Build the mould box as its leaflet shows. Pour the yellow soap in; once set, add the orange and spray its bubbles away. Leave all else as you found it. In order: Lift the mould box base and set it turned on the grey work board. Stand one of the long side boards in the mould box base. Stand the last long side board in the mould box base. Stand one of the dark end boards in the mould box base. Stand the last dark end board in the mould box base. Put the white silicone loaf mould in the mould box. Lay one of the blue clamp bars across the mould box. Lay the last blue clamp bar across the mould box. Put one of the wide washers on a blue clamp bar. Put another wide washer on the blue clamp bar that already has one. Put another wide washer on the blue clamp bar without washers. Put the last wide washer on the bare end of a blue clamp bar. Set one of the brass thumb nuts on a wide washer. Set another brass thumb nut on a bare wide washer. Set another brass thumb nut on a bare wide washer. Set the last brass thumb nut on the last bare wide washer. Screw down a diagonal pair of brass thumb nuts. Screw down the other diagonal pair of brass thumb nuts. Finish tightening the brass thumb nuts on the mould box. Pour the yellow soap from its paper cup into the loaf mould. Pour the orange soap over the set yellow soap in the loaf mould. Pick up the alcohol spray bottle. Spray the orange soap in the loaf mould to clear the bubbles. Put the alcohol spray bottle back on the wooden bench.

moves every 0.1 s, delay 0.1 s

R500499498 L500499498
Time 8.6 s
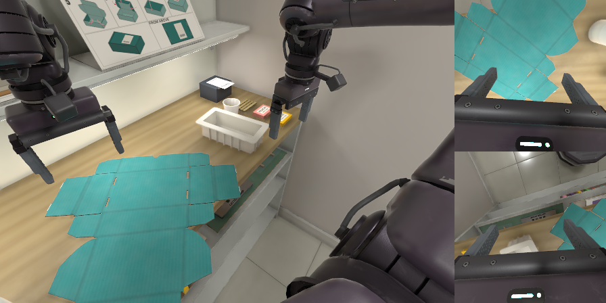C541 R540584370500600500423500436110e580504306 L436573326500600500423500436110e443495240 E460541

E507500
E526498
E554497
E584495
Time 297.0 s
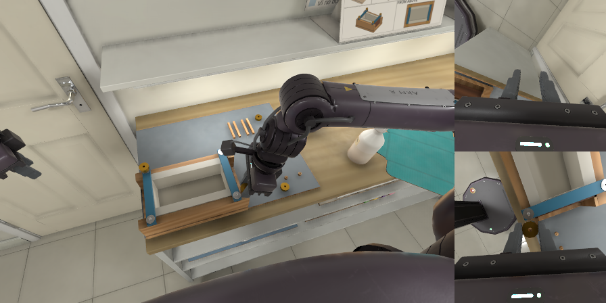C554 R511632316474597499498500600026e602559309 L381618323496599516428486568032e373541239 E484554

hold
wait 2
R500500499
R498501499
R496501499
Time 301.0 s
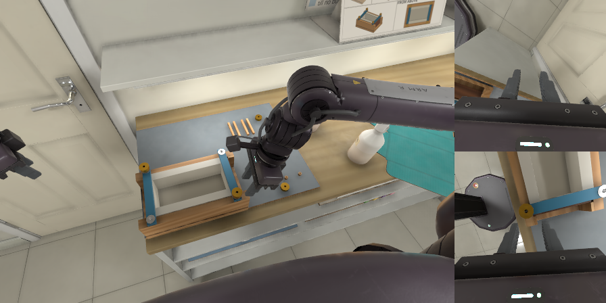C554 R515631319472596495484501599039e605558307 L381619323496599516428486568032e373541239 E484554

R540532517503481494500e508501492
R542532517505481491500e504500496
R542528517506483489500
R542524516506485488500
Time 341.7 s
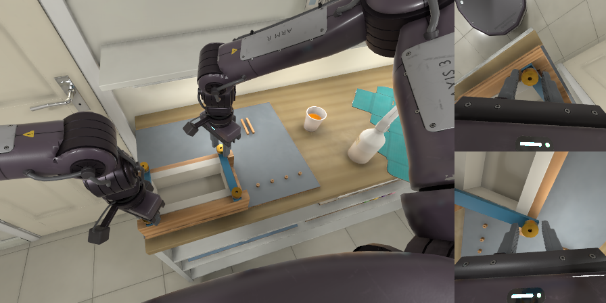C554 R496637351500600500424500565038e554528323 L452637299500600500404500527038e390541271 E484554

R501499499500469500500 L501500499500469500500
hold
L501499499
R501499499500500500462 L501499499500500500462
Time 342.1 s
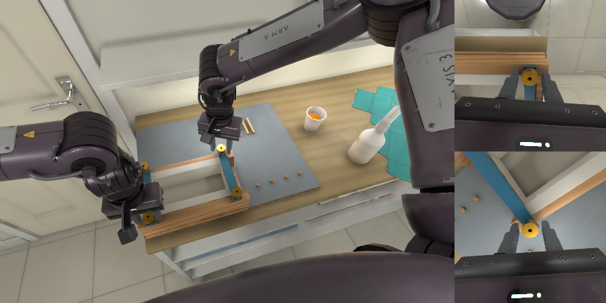C554 R496637351500600500403500523038e552524322 L452637299500600500402500479038e390543271 E484554

hold
hold
R500500499
hold
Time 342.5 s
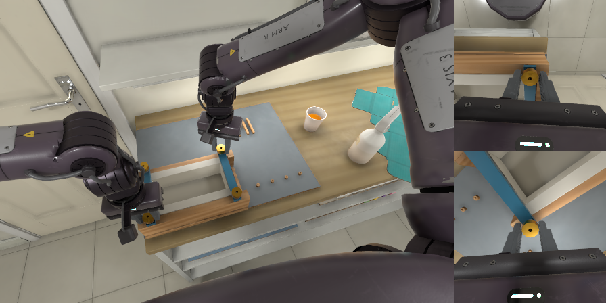C554 R496637351500600499403500523027e552524322 L452637299500600500402500479027e389543271 E484554

hold
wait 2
R500500499501523500500 L500500499500523500500
R500500499501545500500 L500500499500546500500e502491501
R501500499500552500500 L500500499500553500500
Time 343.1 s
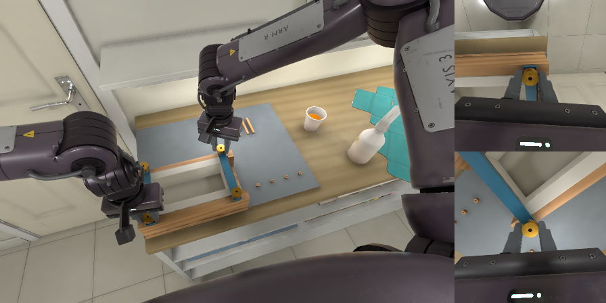C554 R496637351500600500407500536026e552525322 L452637299500600500400500493026e389542271 E484554

R501500499500553500500 L500500499501553500500
R501500499500553500500 L500500499501553500500e503492501
R501500499500552500500 L500500499500553500500
R501500499500552500500 L500500499500553500500
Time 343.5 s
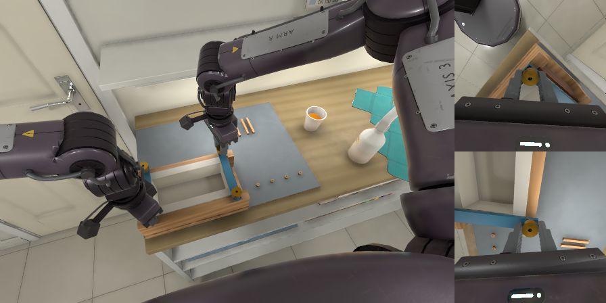C554 R496637351500600500461500592026e556531324 L452637299500600500426500568026e391538271 E484554

R501500499500553500500 L500500499500554500500e504492502
R501500499500553500500 L500500499500554500500
R501500498500552500500 L500500499500553500500e503490501
R501500498500552499500 L500500499500553500500
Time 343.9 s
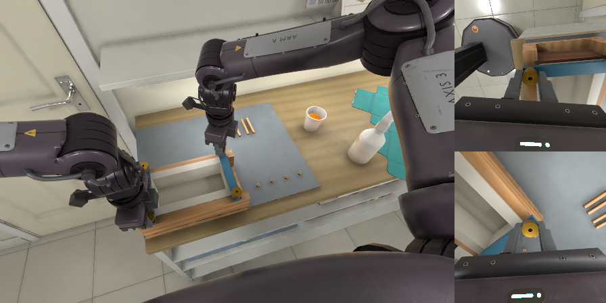C554 R496637352500600500539500592026e559538326 L452637299500600500499500600026e392534272 E484554

R501500498500553499500e498508501 L500500499500554500500
R501500498500553499500e497501500 L500500499500553500500e505490502
R501500498500552499500e496502501 L500500499500553500500
R501500498500552499500e497499500 L500500499500554499500
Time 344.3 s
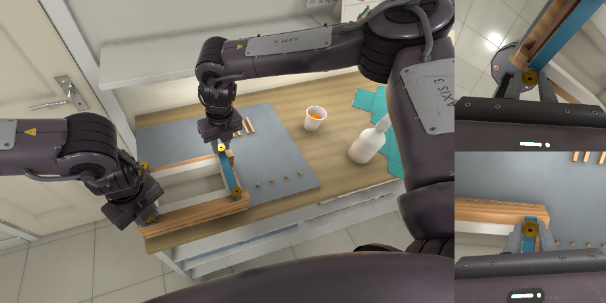C554 R496637352500600500593500536026e560540326 L452637299500600500572500569026e394530272 E484554

R501500498500552499500 L500500499500554499500
R500500498500553499500e497501501 L500500499500553499500e506490501
R500500498500553499500 L500500499500553499500
R500500498499552499500e496498500 L500500499500554499500
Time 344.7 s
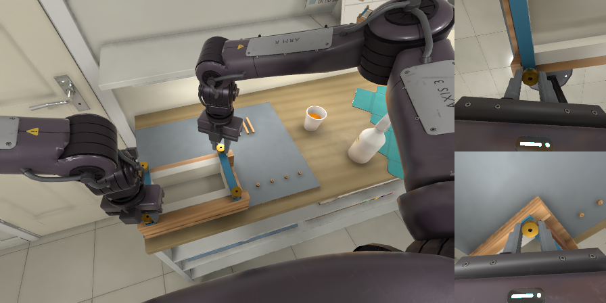C554 R496637351500600500590500457026e560541326 L452637299500600499600500495026e397525273 E484554

R500500498499552499500 L500500499500554499500e500500500
R500500498500552499500e497498500 L500500499500553499500
R500500498499553499500 L500500499500553499500e502500501
R500500498499553499500e496502501 L500500499500554499500e498505500
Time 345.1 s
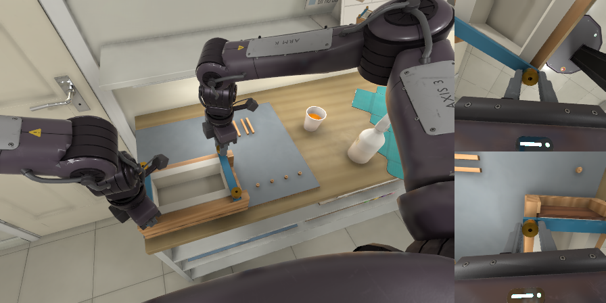C554 R496637351499600500532500405026e560541326 L452637299500600500564500424026e399523273 E484554

R500500498499553500500e497500500 L500500499500554499500
R500500498499552500500e496500500 L500500499500553500500e500502501
R500500499499552500500e497502501 L500500499500553500500e499504502
R500500499499553500500e498505501 L500500499500553500500
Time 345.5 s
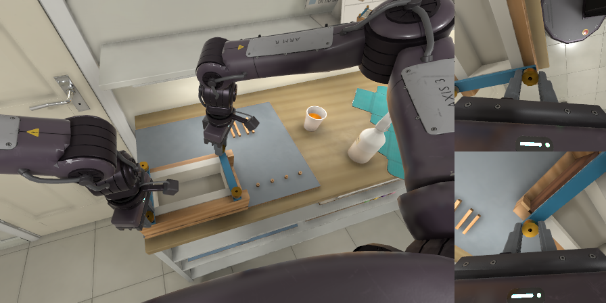C554 R496637351500600500454500411026e561541326 L452637299500600500488500401026e398523273 E484554

R500500499499553500500e496504501 L500500499500554500500
R500500499499552500500e497505501 L500500499500554500500
R500500499499549500512 L500500499500550500512
R500500499500531500500 L500500499500531500500e509492501
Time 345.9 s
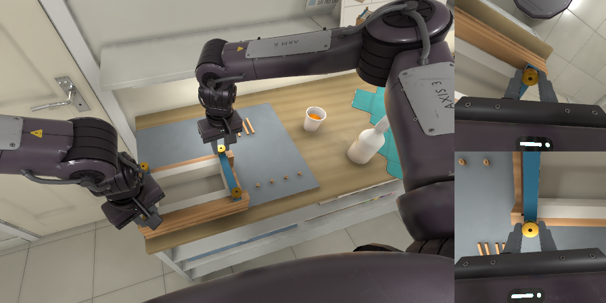C554 R496637352500600500404500471026e561542326 L452638299500600500420500441026e400521273 E484554

hold
L500500499500501500500
hold
hold
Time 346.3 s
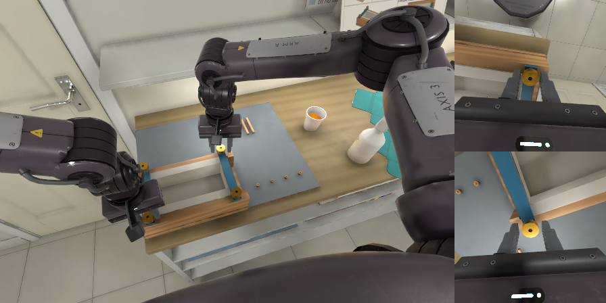C554 R496637351500600500400500498038e561544326 L452637299500600500406500465038e402518273 E484554

hold
hold
hold
R501500499500478500500e495495500 L500499499500478500500
R500500499500456501500 L500499499500455500500
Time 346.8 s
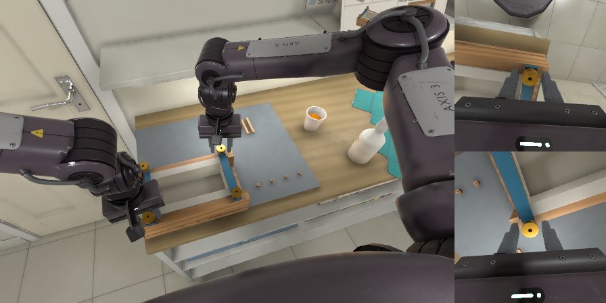C554 R496637351500600500400500493038e561544326 L452637299500600500408500460038e402518273 E484554

R500499499500448501500e493489499 L500500499500448500500
R501499498500448500500 L500500499500447500500
R500498498500447500500 L500499499500447500500
R501499499500447500500e491487498 L501499499500447500500e494509500
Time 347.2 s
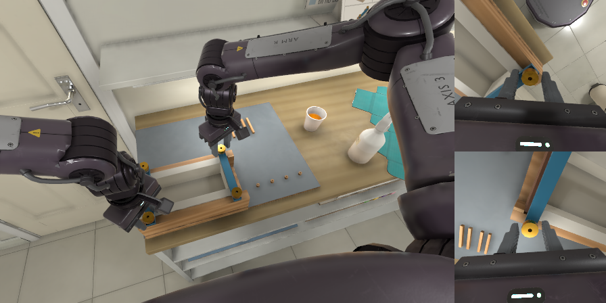C554 R496637351500600499434499424038e560539326 L452637299500600500464500407038e399523273 E484554

R501499499500448500500 L501500499500447500500
R500499499500448500500 L500500499500447500500
R500500499500448500500e490487497 L500499498500447500500
R500499499500448501500e493492498 L500499499500447500500
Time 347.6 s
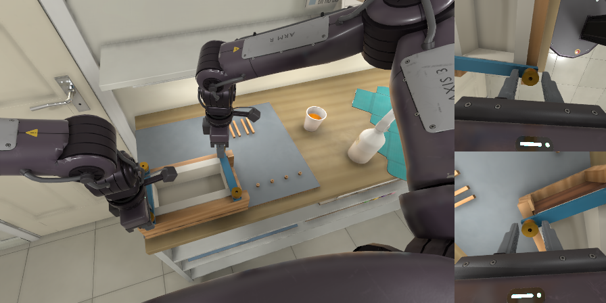C554 R496637351500600499509499400038e557534325 L452637299500600500543499410038e395527272 E484554

R501498499500447501500 L501499499500448501500
R501499499500447500500e498502501 L501500499500448501500e497507501
R501499499501448500500 L501500499500447500500
R501500499500448500500e498503501 L501499499500447500500
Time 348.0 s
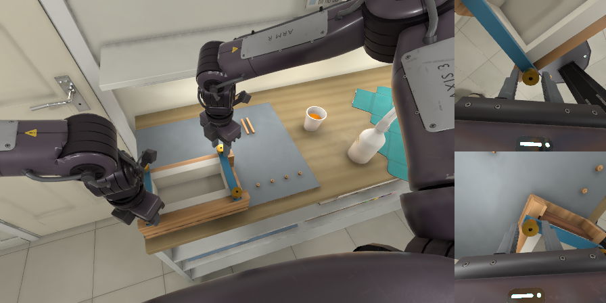C554 R496637351500600499578499437038e556531324 L452637299500600500595500468038e394531272 E484554

R500499499500447500500e499504501 L500499499500447500500
R500500499500447501500 L500500499500447500500
R501499499500448500500e497500500 L501500499500447500500
R500499499500448500500 L501499499500447500500
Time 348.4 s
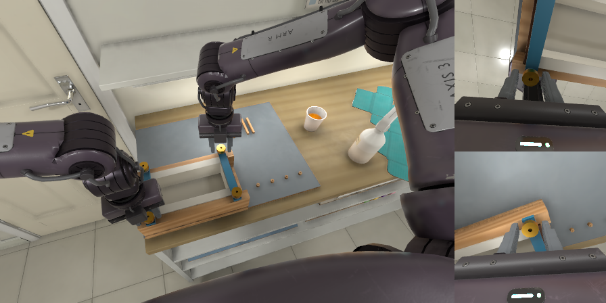C554 R496637351500600500599500513038e556530324 L452637299501600500588500547038e391536271 E484554

R501500499500447500500e499503501 L501499499500447500500e499506501
R500499499500447501500 L500499498500447501500
R501499499500448501500e499503501 L501499499500447501500
R501499499500448500500e500504501 L501500499500447500500
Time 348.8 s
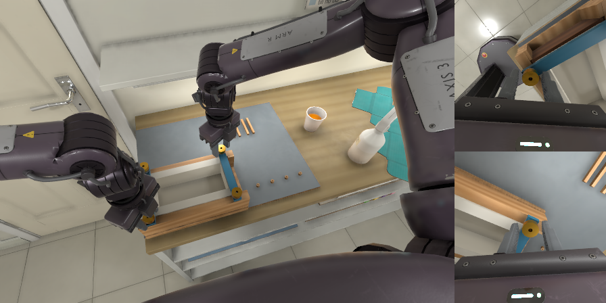C554 R496637351500600500560500580038e555530324 L452637299500600500527500596038e390539271 E484554

R501500498500448500500e498502500 L500500499500447500500e500501501
R500499499500447500500e498502500 L500499499500447500500e502495502
R500499499500447500500e498500500 L501499499500448500500
R501499499500447500500e498503501 L501499499500447500500
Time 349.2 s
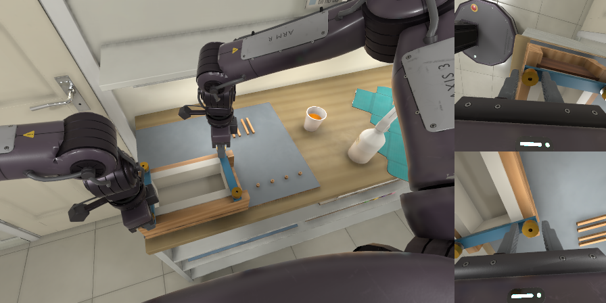C554 R496637351500600500483500599038e556531324 L452637299500600500449500586038e390540271 E484554

R500499499500448500500 L500499499500447500500e500497500
R500499499500448500500 L500500499500447500500e502495501
R500499499500447501500 L501499499500447500500
R501499499500451501500 L500499499500451500500
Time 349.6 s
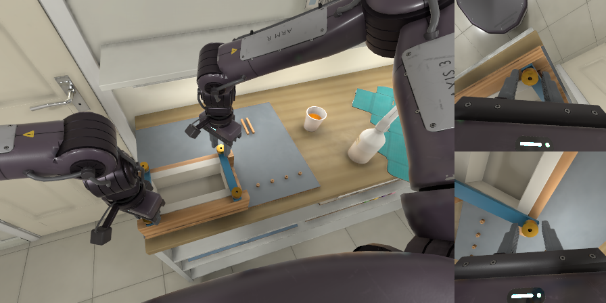C554 R496637351500600500417500556038e555529323 L452637299500600500402500522038e390540271 E484554

R501499498500470500500 L500499499500470500500
L500500499500490500500
R501500499500499500500
R501499500500500500462 L501499499500500500462
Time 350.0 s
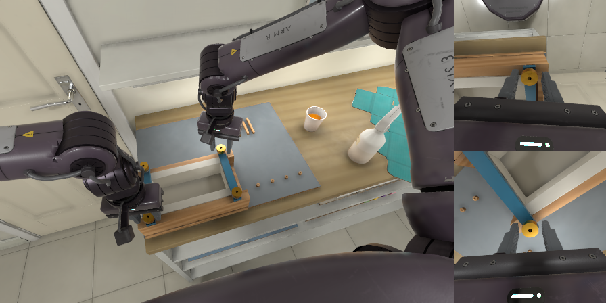C554 R496637351500600500403500523038e553525322 L452637299500600500401500485038e390542271 E484554

hold
hold
hold
hold
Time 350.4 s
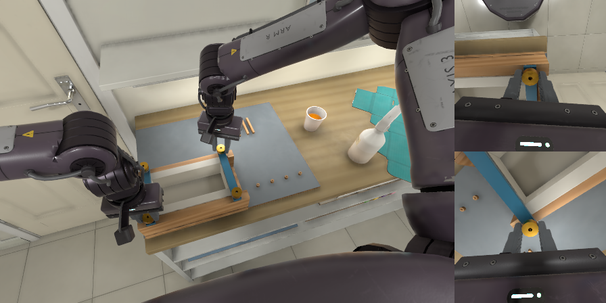C554 R496637351500600500403500523026e553525322 L452637299500600500401500485027e389542271 E484554

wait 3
R500500498500522500500 L500500499500522500500e503495502
R500500498500545500500 L500500499500544500500
R500500498500552500500 L500500499500551500500e502491501
R500500498500553500500 L500500499500551500500
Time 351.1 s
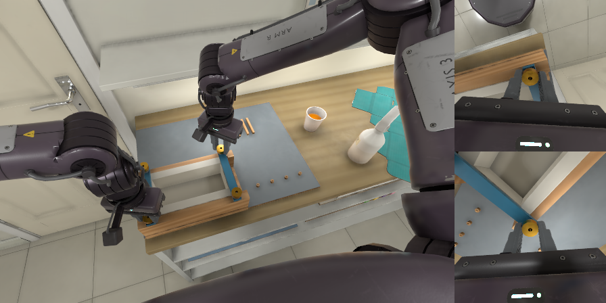C554 R496637351500600500415500553026e554528323 L452637299500600500402500518027e390541271 E484554

R500500498500553500500 L500500499501552500500
R500500498500553500500 L500500499501552500500e503492501
R500500499500552500500 L500500499500552500500
R500500499500552500500 L500500499500552500500
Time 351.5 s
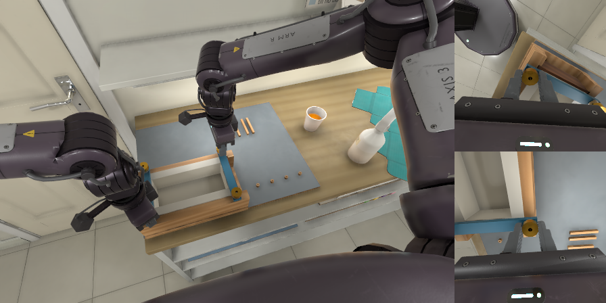C554 R496637351500600500480500598026e558534325 L452637299500600500443500582027e391537271 E484554

R500500499500553500500e502511502 L500500499500552500500e504492502
R500500499500553500500 L500500499500552499500
R500500499500552500500 L500500499500552499500e505491501
R500500499500552500500e500507501 L500500499500551500500
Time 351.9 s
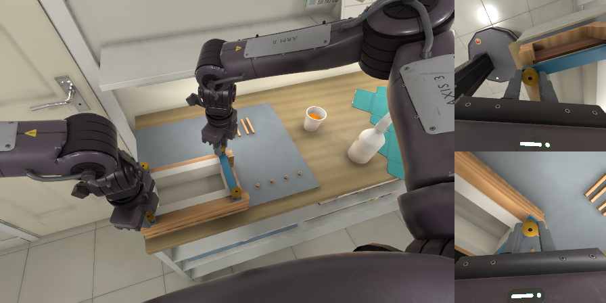C554 R496637351500600500557500582026e559539326 L452637299500600500519500598027e392533272 E484554

R500500499500553500500e498504501 L500500499500551500500
R500500499500553500500e497499500 L500500499500552500500
R500500499500553500500 L500500499500552499500
R500500499500553500500e499500500 L500500499500552499500
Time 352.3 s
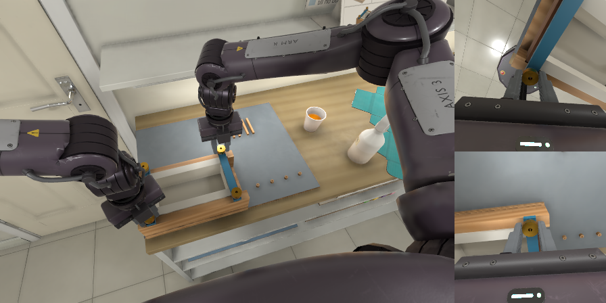C554 R496637351500600500599500516026e560541326 L452637299500600500583500555027e395529273 E484554

R500500499500552500500e498498500 L500500499500552499500
R500500499500552500500 L500500499500552499500
R501500499500553500500e498502501 L500500499500552499500e507490501
R501500499500553500500e497499500 L500500499500552499500e501498500
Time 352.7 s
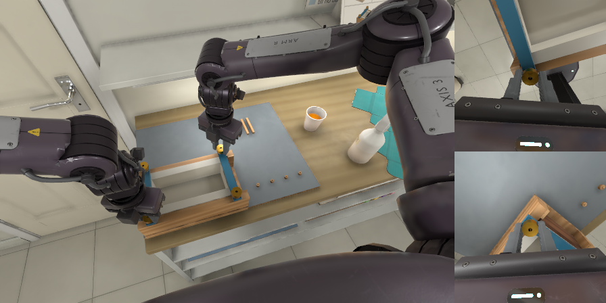C554 R496637352500600500580500440026e560542326 L452637299500600500598500479027e397525273 E484554

R501500499500553500500e497499500 L500500499500552499500
R501500499500553500500 L500500499500552499500e500501500
R501500499500552500500e497502501 L500500499500552499500e497506500
R501500499500553500500e497501500 L500500499500552500500
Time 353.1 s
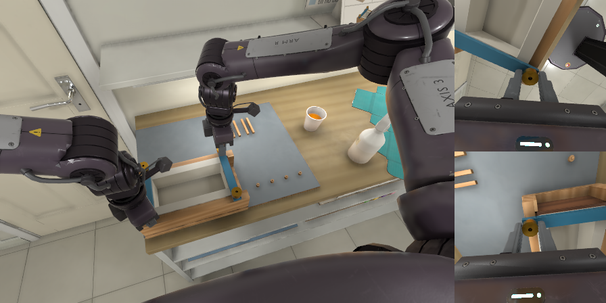C554 R496637352500600500512500401026e561542326 L452637299500600500554500416027e399523273 E484554

R500500499499553500500e497499500 L500500499500551500500
R501500498499552500500 L500500499500551500500e498503501
R501500498500552500500e497499500 L500500499500552500500
R500500498500553500500 L500500499500552500500
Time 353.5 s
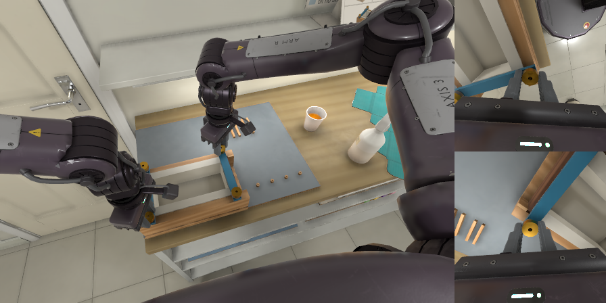C554 R496637352500600500437500422026e560542326 L452637299500600500478500402027e398523273 E484554

R500500498499553500500e500508501 L500500499500552500500
R500500498499549500512 L500500499500548500511
R500500498500530500500 L500500499500530500500
R500500498500510500500 L500500499500511500500
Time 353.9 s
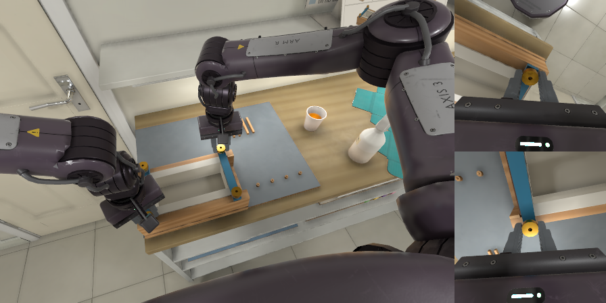C554 R496637351500600500401500490026e561543326 L452637299500600500416500445027e400520273 E484554

hold
hold
R500499500500500500500
hold
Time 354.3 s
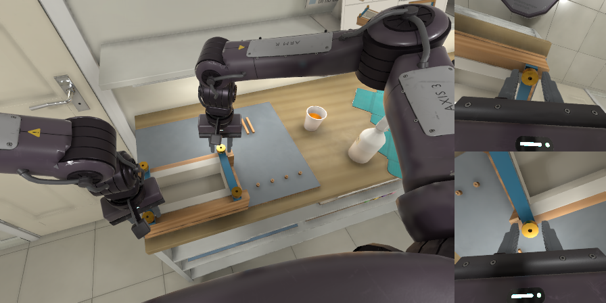C554 R496637351500600500400500499038e561544326 L452637299500600500411500454038e401519273 E484554

R501499499
hold
hold
hold
R500489498500499500500 L500489499500499500500
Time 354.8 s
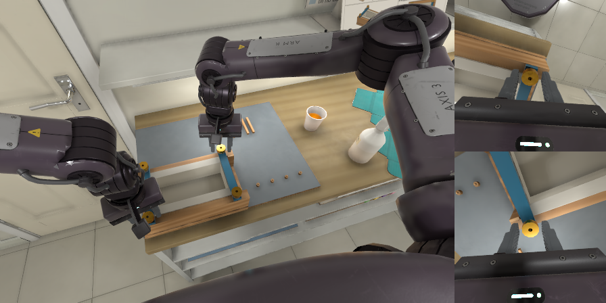C554 R496637351500600500400500499038e561544326 L452637299500600500412500453038e401519273 E484554

R500479498500498500500e500483498 L500479499500498500500
R501479497501493500500e500478497 L501480499500493500500
R502486496501486500500e499483497 L500487499500486500500
R502491494501477500500 L500492500501477499500
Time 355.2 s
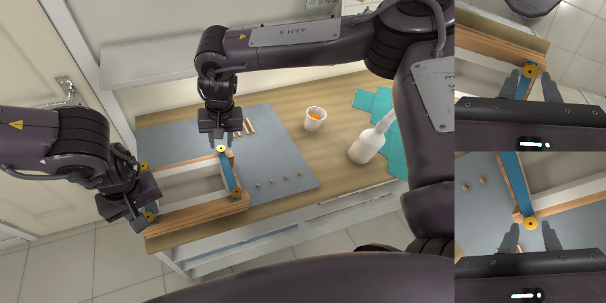C554 R496630351500600501400500491038e562538326 L452630299500600500416500446038e400516270 E484554

R503494493501470500500 L500495501501470499500
R505495490501466500500 L499497500501466499500
R506495488501464500500 L499497500501464498500e492505496
R506495487501462499500 L499496499501463498500
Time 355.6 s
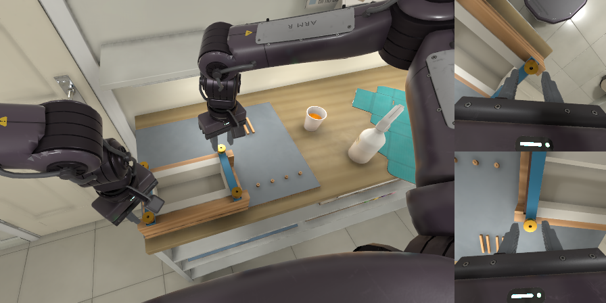C554 R498627347499600502415500447038e564534324 L452628299501600502449502414038e397518267 E484554

R507495486502462499500e505489496 L499496498501462498500
R507496485502462499500e506489496 L498496498501462498500
R507496485501462499500e505490496 L498496498501463498500
R507496486501463499500e507495497 L498497499500463497500
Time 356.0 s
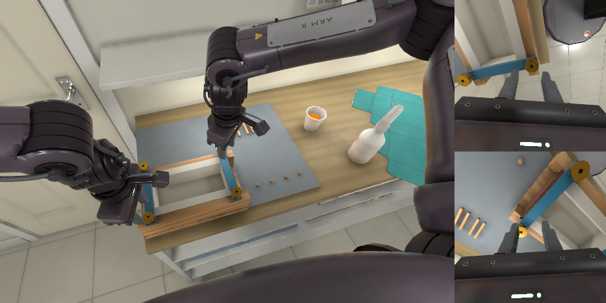C554 R500626342499600504459503409038e568529322 L451627299503600504504504400038e393520265 E484554

R507496486501463499500 L498497498500463497500
R507497486501462498500 L498496498500462497500
R508498486501462498500 L498497498500462497500
R507498486501463498500 L497497498500463497500e495504495
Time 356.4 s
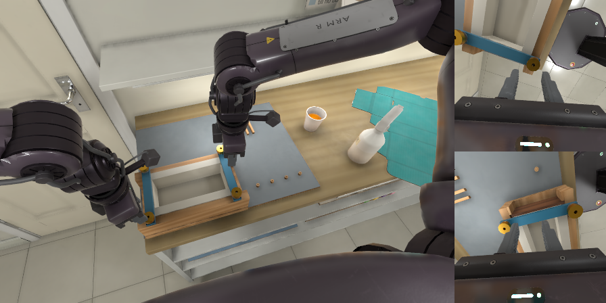C554 R503625336499600505516505401038e571527321 L450626299504600507558503419038e389523262 E484554

R506498486501463498500 L497497498499463497500
R506497486501462498500e503492496 L497497499499463496500
R506498487501462498500e502490495 L497497499499462496500
R506499488501462498500e502491496 L497497499499462497500
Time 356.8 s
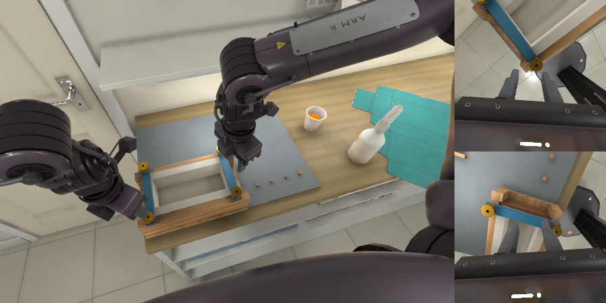C554 R506624330499600505568505426038e573523319 L448624299506600508593498463038e386525260 E484554

R505499488501463498500e501494497 L498498500499463497500
R505499489500463498500e500494497 L498498501499463496500
R505500490500462498500e500493496 L498498501498463496500
R504500490501462498500 L497498501498463496500
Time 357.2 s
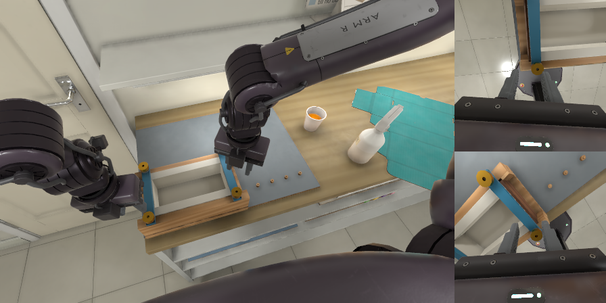C554 R508624326499600505597503475038e574520317 L447624300506599509598492520038e384527258 E484554

R503500491501462498500 L497499502498462497500
R502500492500462498500 L498499503498462497500e500502502
R502500493500462498500 L498499504498463496500
R502500493501463498500e496493497 L498499505498463496500
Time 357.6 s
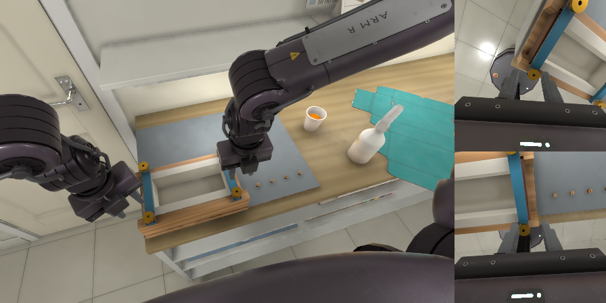C554 R509624322499600505594500533038e574517315 L446623301506599510570489570038e383529257 E484554

R502500493501463498500e497496499 L498500506498463497500
R501501493500462498500e498499501 L498500507498463497500
R501501494500462498500e498501501 L499500508498462496500
R501501495500462498500e500507503 L499501509498462496500
